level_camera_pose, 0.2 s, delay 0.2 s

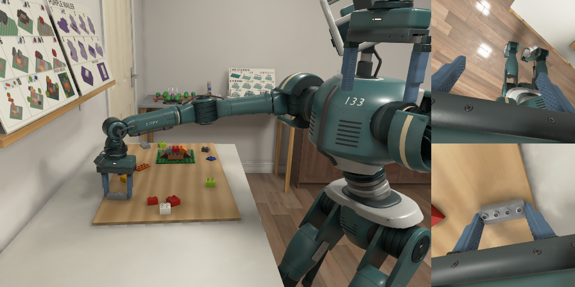R -295 478 1006, -1 100 0, -100 -1 5, 62. L 266 74 572, 0 100 0, -46 0 89, 110. Base. Camera 1310, 1 29 96, 100 -3 0
R426619502499600500400499505062 L566518393500600500454500589110 B500500500

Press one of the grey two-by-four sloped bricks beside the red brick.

R426613502499600500400499505050
